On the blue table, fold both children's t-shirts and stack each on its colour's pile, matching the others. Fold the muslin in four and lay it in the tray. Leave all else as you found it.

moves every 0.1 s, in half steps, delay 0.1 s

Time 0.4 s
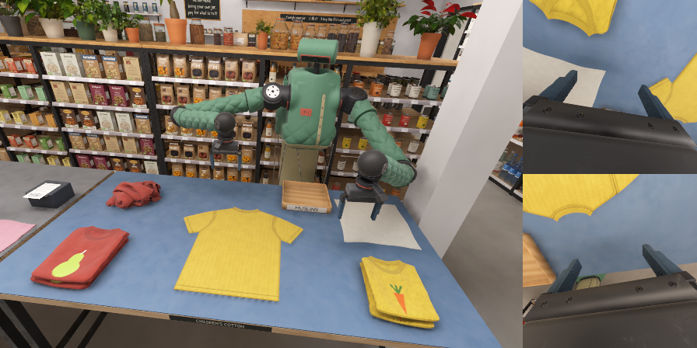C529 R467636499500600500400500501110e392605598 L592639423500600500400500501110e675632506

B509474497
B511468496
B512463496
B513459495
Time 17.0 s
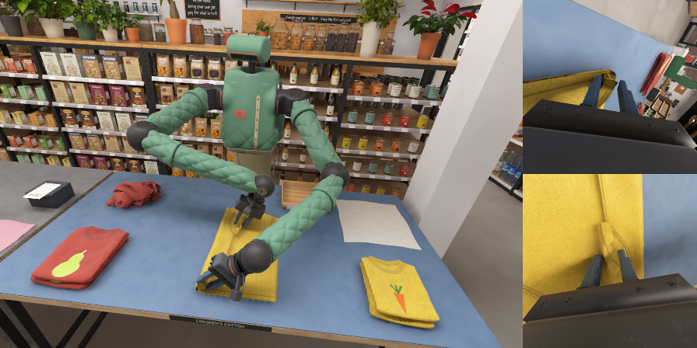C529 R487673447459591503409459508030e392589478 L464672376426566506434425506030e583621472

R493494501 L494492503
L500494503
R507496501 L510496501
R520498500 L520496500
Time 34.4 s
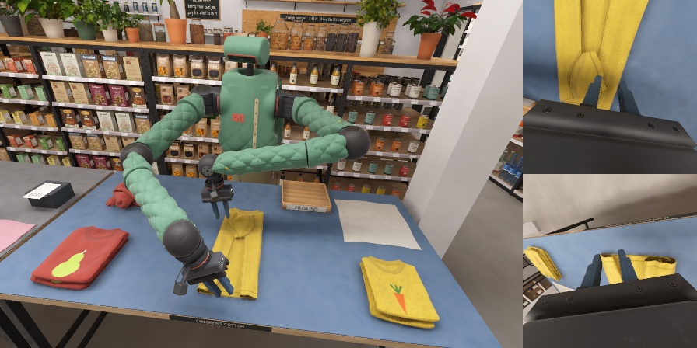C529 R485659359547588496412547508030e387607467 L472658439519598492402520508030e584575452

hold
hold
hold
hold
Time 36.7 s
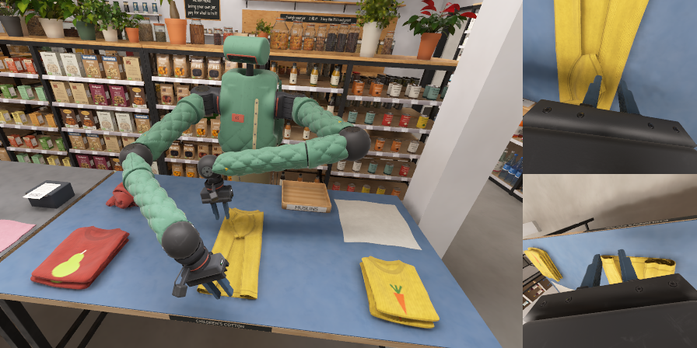C529 R484659358547588496412547508030e387607466 L472658438519598492402520508030e584575451

R473494519501506501500 L513496507501506501500
R463492526503508503500 L520496508500510503500
R448490536506510503500 L527498513501514504500
R438488543506512503500 L533498515503516503500
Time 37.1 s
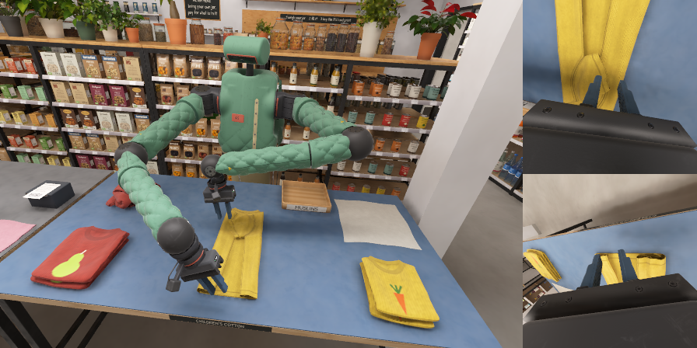C529 R479659361546589496412546512030e381607468 L475658439518598491403519513030e588576452

R427490551507514504500 L540498517503518503500
R418492560509516506503 L544498518503522506500
R420492564509516506500 L545500519503524506500
R426492564510516504500 L545500519503524506500
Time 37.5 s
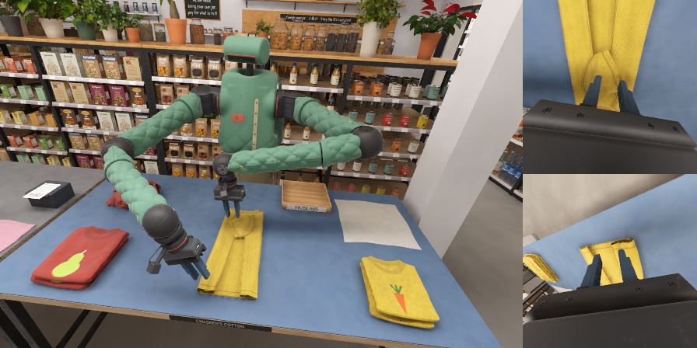C529 R462657373542591495413542525033e359605479 L484658443512599491405514529030e602576457

R430492566510518504500 L545500519504526504500e555502524
R440494567509518506500 L543500519506526506500e550500524
R452494568509518506500 L538498518503526506500
R462494567511518506500 L538500518503524506503
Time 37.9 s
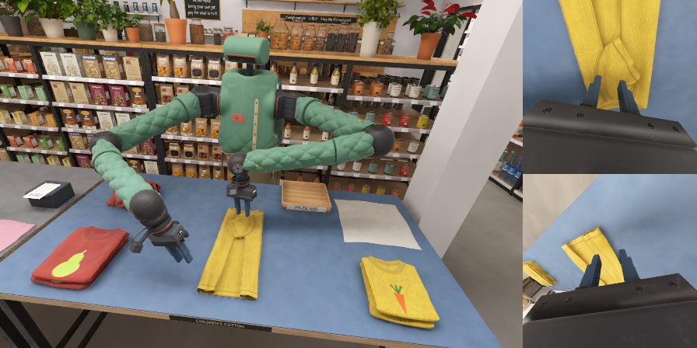C529 R449656386538592495415537537033e347604487 L492658446507599492411510545030e611576461

R478498568511520506500 L537502520504524504500
R489498568510522504500 L534500520506526506500
R499498569510524504500 L531500520504526507500
R503498571511528503500 L530502521503524506500
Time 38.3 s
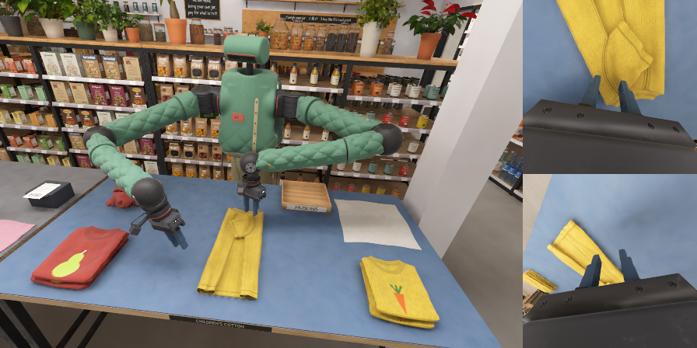C529 R443656402534594496422530555033e336602496 L501659451501600494422505563033e624577468

R508500575510530501500 L526502520503524506500
R509502576510530501500e482502519 L523502520504526504500
R512504576510530501500e483500517 L519500518504526504500
R513504575510528501500 L514500520503524506500
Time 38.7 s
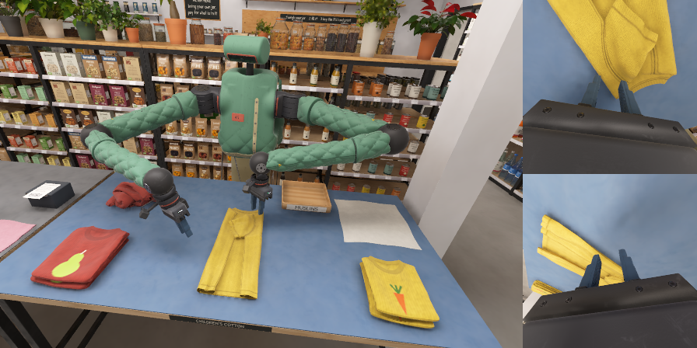C529 R444656418532595496436525573033e329601502 L506660455496600497436500577033e631579473

R516504575510528501500 L511502520503524506500e517502511
R519506578511530503500 L509504520503526506500
R520506576511530503500 L506502520501526504500
R520508573510530501500 L504504518500524503500
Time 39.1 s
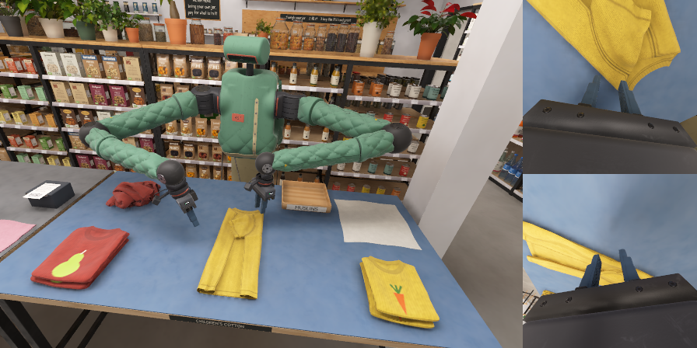C529 R447658432530595496451519585033e327602505 L508660458492600500449496586033e634579476

R522510572510530501500 L503508517499524504500
R525510572510530501500e501510501 L503510517497526503500
R527508569510530501500e507510496 L504512518497526503500
R529510568510528501500e508514494 L503512520497526503500
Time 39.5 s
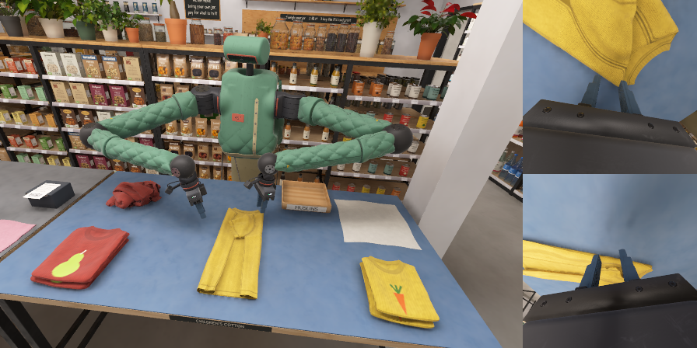C529 R453661449527596496475511596033e325604508 L509663462489599501469496595033e637581478

R530512563510528501500e511518491 L502514518496526504500
R534512559510526501500e515520487 L502516518496526504500
R543518553508522500500e525526480 L503516517497524503500
R554522550506518500500 L502516516497524503500
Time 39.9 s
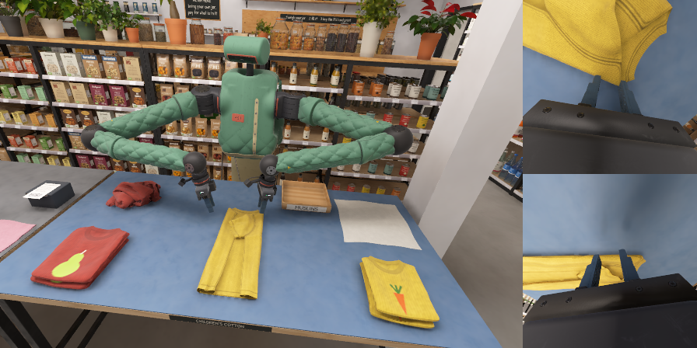C529 R460664462526597498494504600033e328608506 L509666466487599500488498599033e638583479

R558524543503514500500 L500516514499522501500
R555522535503512500500 L500512514499518501500
R548518528503510500500 L500510511499514501500
R537514522501508499500 L500508508499512501500
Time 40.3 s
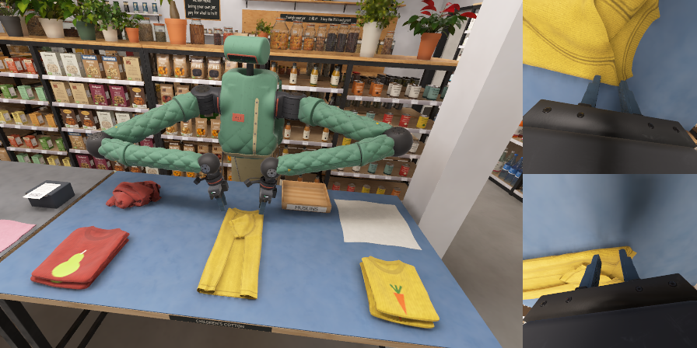C529 R472669470525597498505501600033e336614499 L510670468485599501503499600033e639584480

R524510515501506499500 L499504507499508501500
R516504510 L497500506499504501500
hold
R500498503
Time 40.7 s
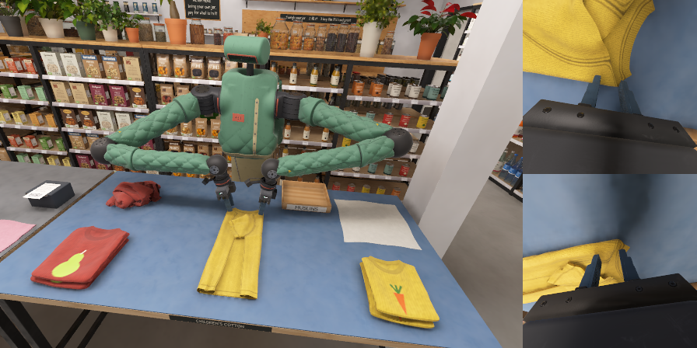C529 R477671473526597498509500600033e339617497 L510671469484599501509500600033e639585480

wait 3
R499498501
L499500501
hold
R499498501
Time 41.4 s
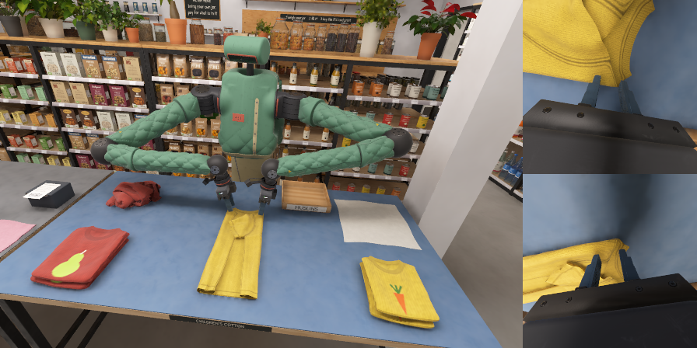C529 R477671473526597498509500600033e339617497 L509672469484599501508500600033e639585480

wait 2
R499502501 L499502501
R500508500497500500500 L497506500497500500500
R500512500 L497512500
R500514500496500501500 L497514500496500501500
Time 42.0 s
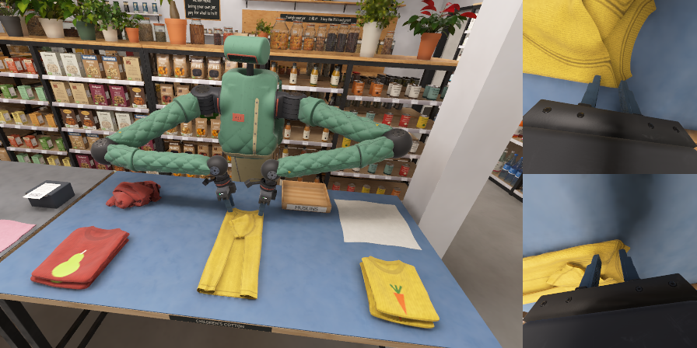C529 R477673473526597497508501600033e339618498 L509673469484599500508501600033e639586480

R500516500494500500500 L497516500494500500500
R500516500494500500500 L497516500e491506492
R499514499e500504500 L497512500497500500500
R500510500497500500500 L499508499497500500500
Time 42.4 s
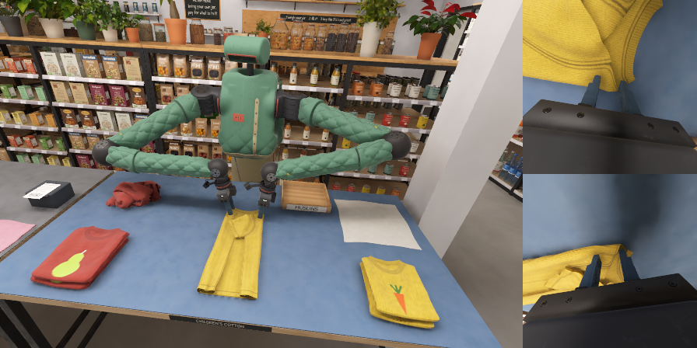C529 R477677472525597494508504600033e339619498 L509677468484599498509504600033e638587479

L500506500497500500500
hold
hold
hold
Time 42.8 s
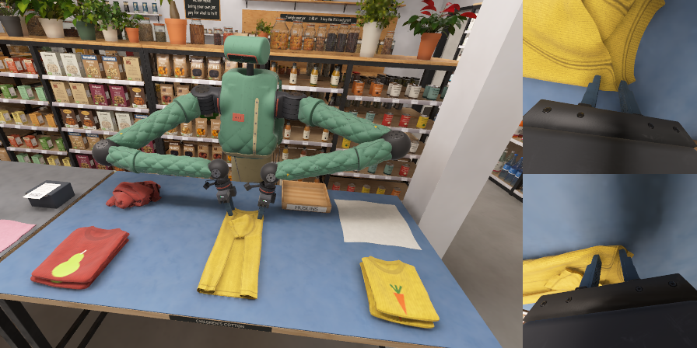C529 R477677472525596492508506599033e339619498 L509677468484599496509505599033e638588479

R500504497500500500495 L499506499500500500495
R499504496500500500490 L499506496500500500490
R499504496 L500506494
R500504497501500499495 L499506496500500500494
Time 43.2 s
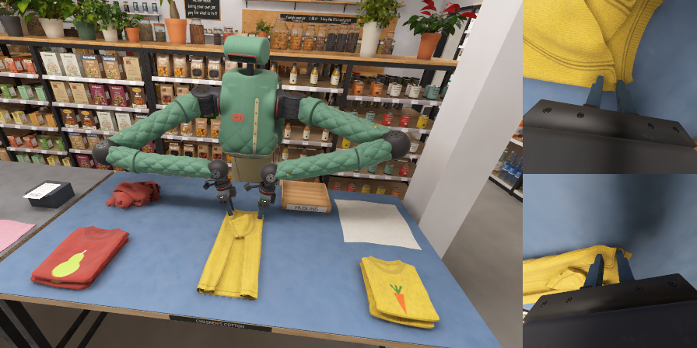C529 R477677471525596492508506599023e339619498 L509677467484599496509505599024e638588479

R500504497 L499506496
R499504496501500501494 L499506496500500500494
R500504494 L499506496
R500504494500500500494 L499506496500500500493
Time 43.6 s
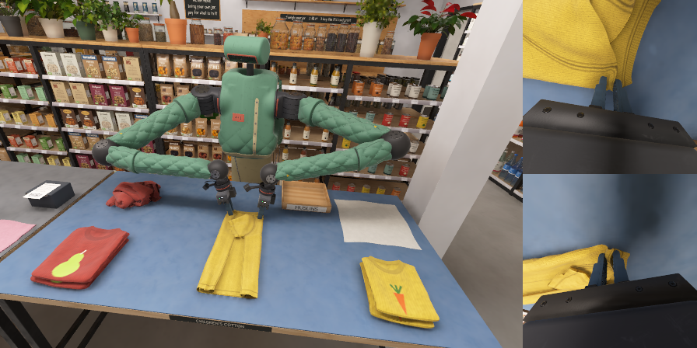C529 R477677470525597493508505600012e340619497 L509677466484599496509505599013e637588479

R500504492500500500494 L500506492500500500493
R499504490 L499506490
L499506493
hold
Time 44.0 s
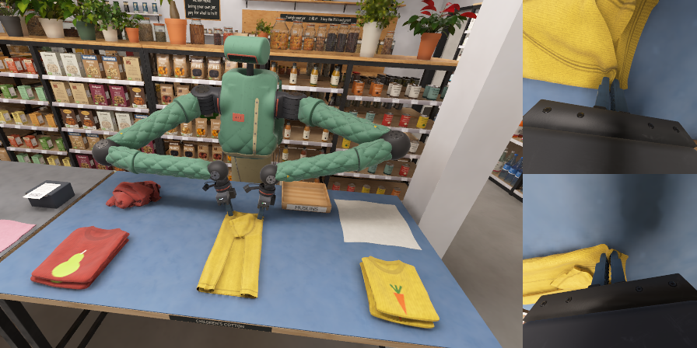C529 R477677468525597493508505600006e340619497 L508677465484599496509505599005e637587479

R497504500500500500490
hold
hold
hold
R500496500 L500496500
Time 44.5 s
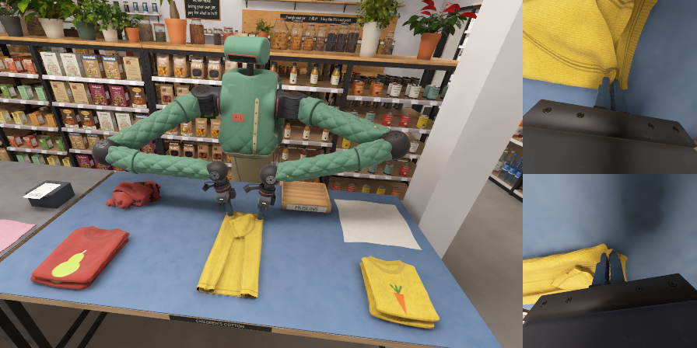C529 R476677468525596493508505600005e340619497 L508677464484599496509505599005e637587479

R500488500 L500488500
R500480500501500499500 L499480499501500501500
R499472501503500500500 L499474499503500500500
R497468500503500500500 L499470499
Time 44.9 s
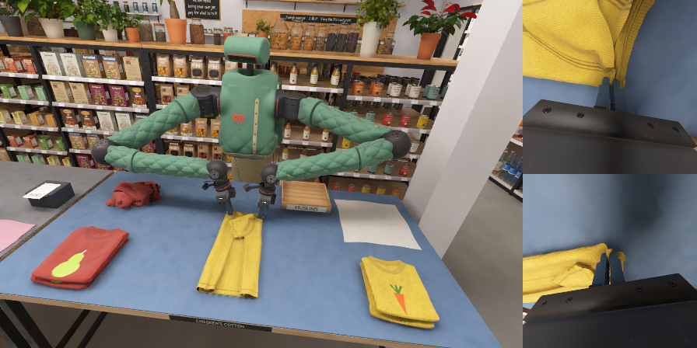C529 R477674467526596494509504600004e340618497 L508674464484599497509504600005e637587479

R497468497503500500500 L500468497501500499500
R499466493503500500500 L500464494504500499500
R499462490504500499500 L499462490506500500500e494476494
R498460484506500500500e504476487 L496460484506500500500e493476493
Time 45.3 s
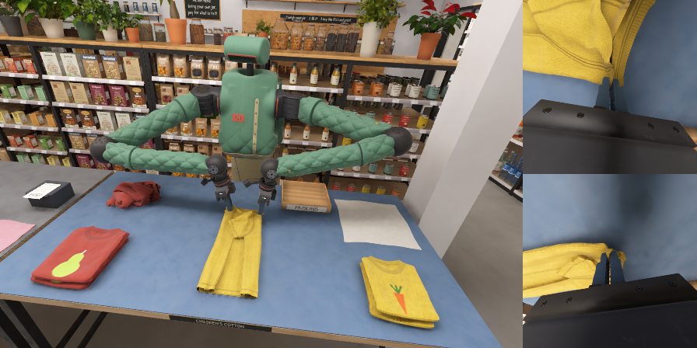C529 R476666466526596497509501600004e340614496 L508667462484599500509501600005e638581479

R497456480506500500500 L497456480506500500500
R497452475506500500500 L497450475507500499500
R496450468508500500500 L497450469507500499500
R495448459510500499500 L494448460508500500500
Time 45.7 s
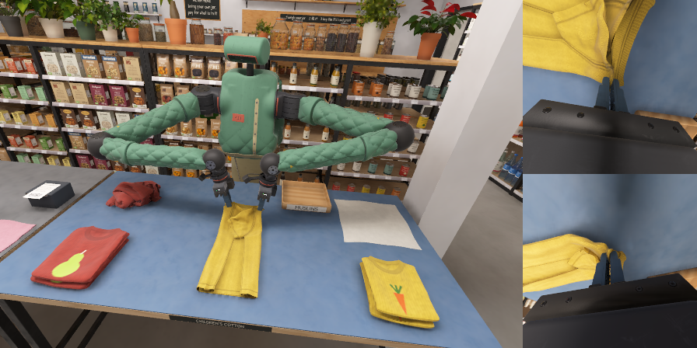C529 R476657460526597502509496600004e341607493 L508657456485599505509496600005e637577478

R495448451510500499500 L494448452510500499500
R492450442511500500500 L492448442511500497500e472480478
R492452434511500500500 L492452434513500498500e466480475
R491456424513500498500 L491456424513500498500
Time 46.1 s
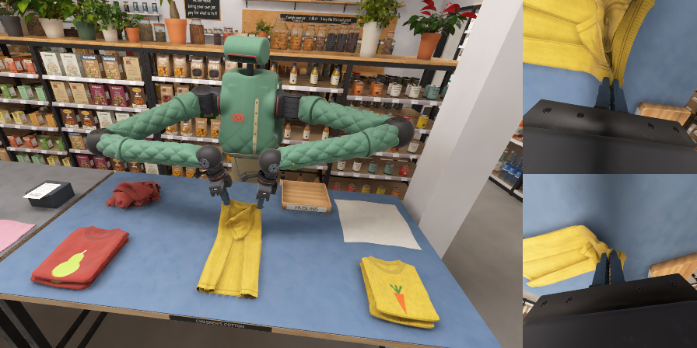C529 R475646447527596510509487599004e344602489 L507646443485598514508487599005e633572475

R492462417514500497500 L492460417513500498500
R491470412516500498500 L491470415516500498500
R491478415514500500500e544488467 L491480415516500498500e442504462
R493488448 L494488449
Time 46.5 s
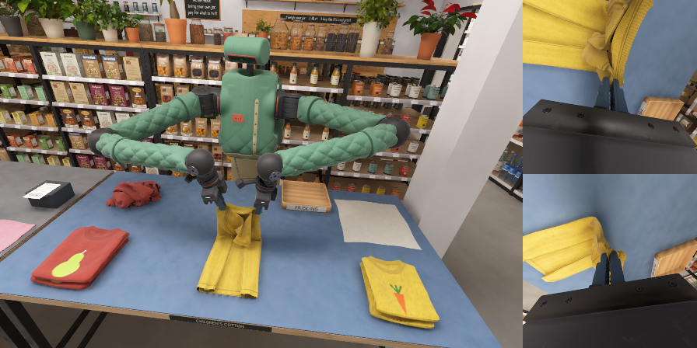C529 R473640428528594521509475597004e351599483 L505640424486596526508475597004e624571469

L497492486
R499496507500500500500
hold
R499498501
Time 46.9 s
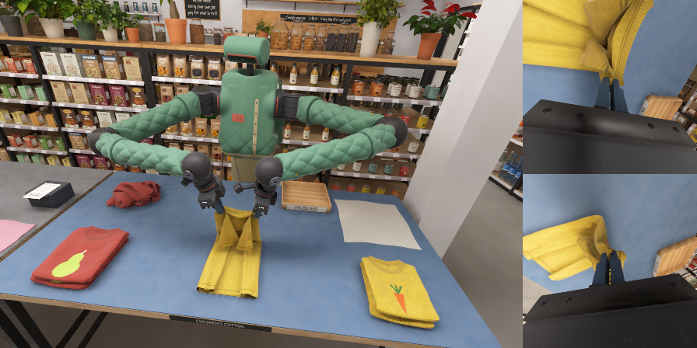C529 R473639426528594522509475596004e352599482 L505639422486596526508475597004e623570468

hold
hold
L499500501
R499498501 L499500501
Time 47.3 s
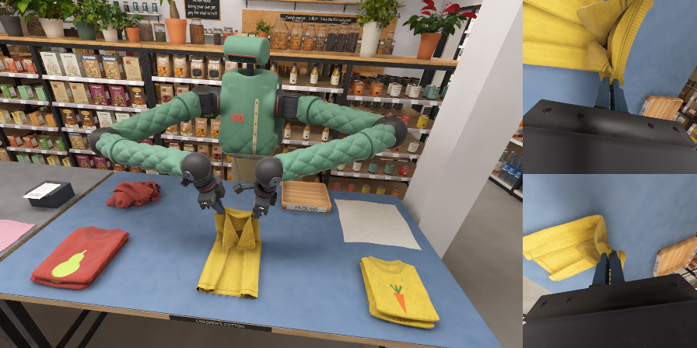C529 R473640425528594522509475596004e352599482 L505640422486596526508475597004e623570468

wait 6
L500496503
hold
hold
hold
hold
hold
R495498462507498499500 L495498462507500499500
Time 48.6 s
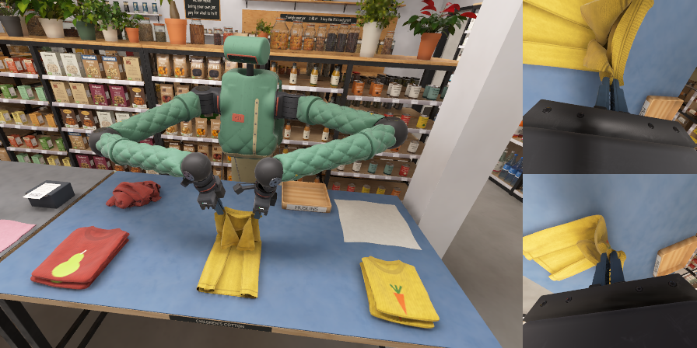C529 R473640425528594522509475596004e352599482 L505640422486596526508475597004e623570468

R492502422514498497500 L492500422516500498500
R489510405518500498500 L489510405518500498500e418520453
R491518412517500500500 L491520412517500497500e420524458
R492522422514500500500 L491522424516500498500e419532460
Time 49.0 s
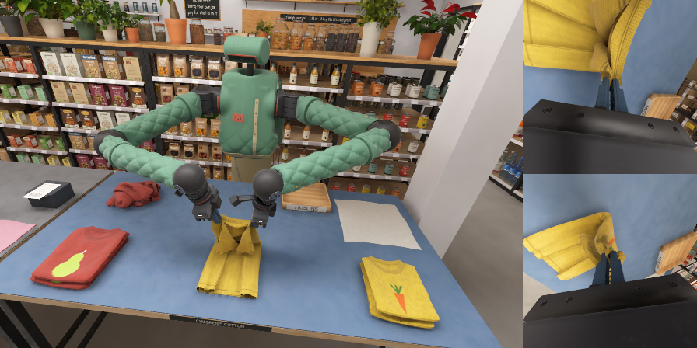C529 R472641412529591530508466594004e360600477 L504641408487593534508466594004e613573462

R494528432514500500500 L492528434516500498500e418538461
R494534443514500500500 L492534442514500500500e416538465
R494540449514500500500 L495538448513500498500
R494538455513500498500 L495536456511500497500
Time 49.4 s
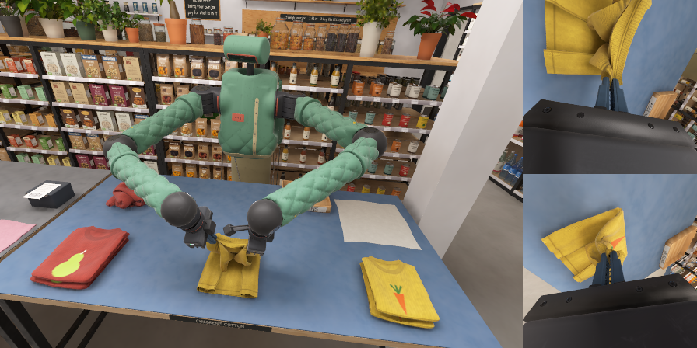C529 R470649395529586542508454588004e375603470 L502649391488587547508454588004e596580454

R494540463513500498500 L495540465513500498500
R497538475511500500500 L497540475513500498500
R498536482510500499500 L497538480510500499500
R497534486510500499500 L497534486508500497500
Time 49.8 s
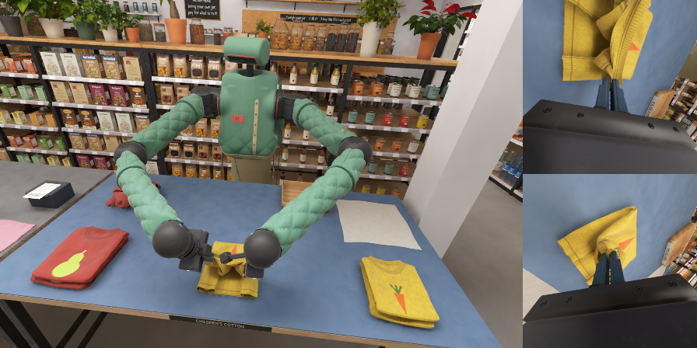C529 R470658386530581550507445583004e385607467 L501658383489582556507445583004e585587451

R497534489508500500500 L497532489507500499500e431536485
R497528492508500500500 L499528493507502499500e435532489
R499526496507500499500 L500526494507500499500e438534492
R499524499506500500500 L499524499506500500500
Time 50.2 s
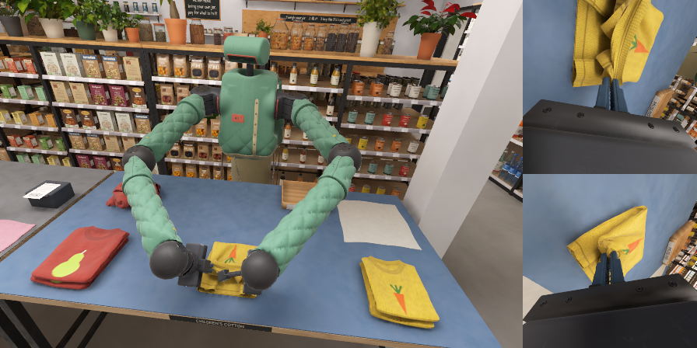C529 R469665384531577556507440579004e392610465 L501665380490579561507440580004e577592450

R500520500506500500500 L499522501504500499500
R500520503506500500500 L500520500504500499500
R499518501506500500500 L500516500504500499500
R499510501 L500510503
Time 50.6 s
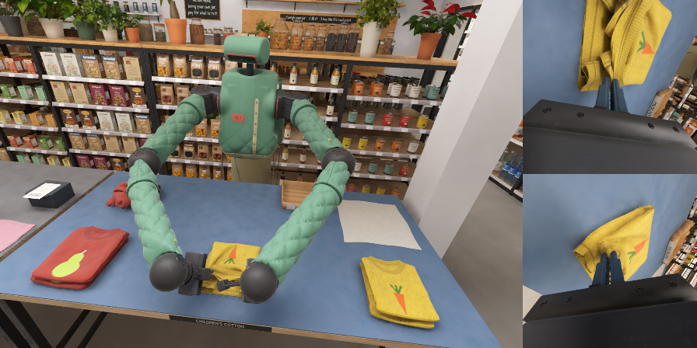C529 R469670383531575559507437577004e395611465 L501670380490577563506437577004e574595449

hold
L500496503500500500500
hold
hold
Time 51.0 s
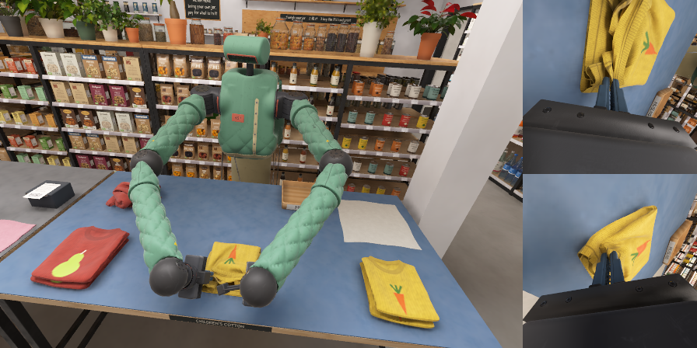C529 R469672383531574560507436576004e397612465 L501671380490576564506436576004e573596449

hold
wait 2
R499496504
hold
R499496504500500500515 L500496506500500500515
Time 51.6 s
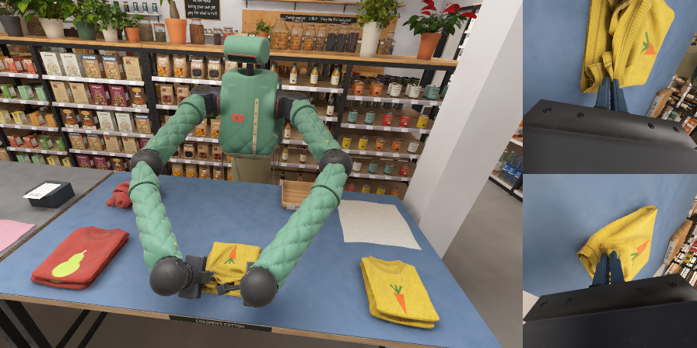C529 R469672383531574560507436576004e397612465 L501672380490576564506436576004e573596449

R500496508 L500496508
R500494511500500500528 L500494511500500500524
R502492513 L500492511
R500490511 L500490511
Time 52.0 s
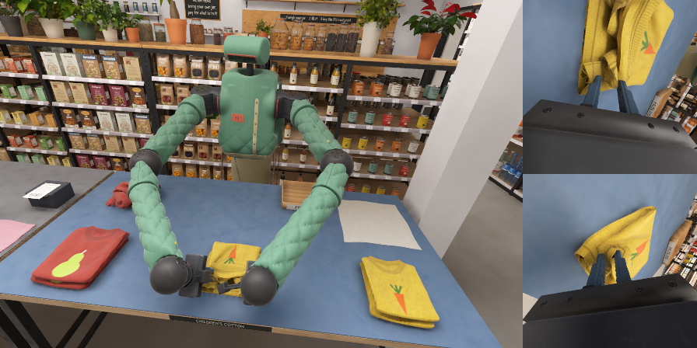C529 R469671384531574560507436576032e395612465 L501671381490576565506436576032e575596450

hold
L499494501
R499496490 L499496490
R497496475 L497496475
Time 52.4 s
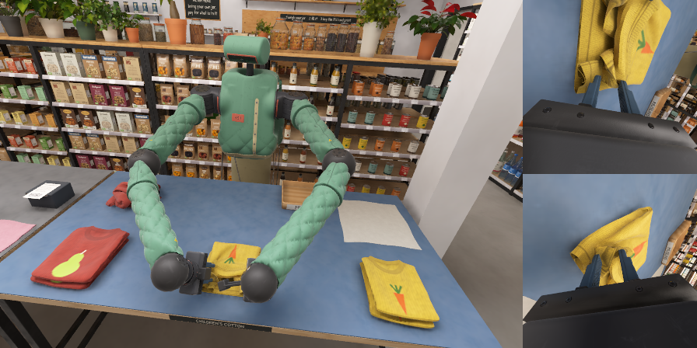C529 R469670385531574560507436576032e394612465 L501670382490576565507436576032e576596450

R495498456 L494498458
R494498446 L494498446
R495496456494500500500 L494498455496500499500
R496496473490498501500 L497496472490500499500
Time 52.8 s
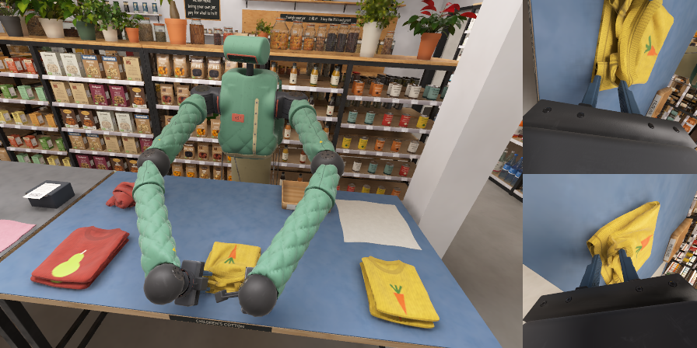C529 R469670374532574560507435576032e411608461 L500671371489575565506436576032e559598448

R493492484483500503500 L500492483483500500500e459496496
R497488492477500503500 L500488489477502503500
R496486493473500502500 L499484490475500503500
R501484493473500502500 L497482492473500502500
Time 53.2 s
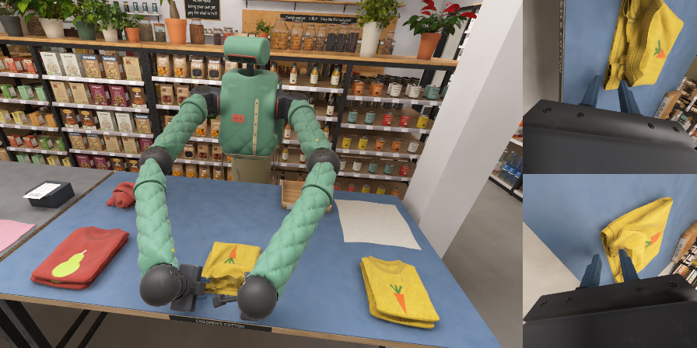C529 R468669370530581550507446584032e404606462 L500669366489583554508446584032e566592448

R500480492475500503500 L499478493473500502500
R499474493476500502500 L499474493475500503500
R497470494476500502500 L499470493477500503500
R499468496476502502500 L499468496476500502500
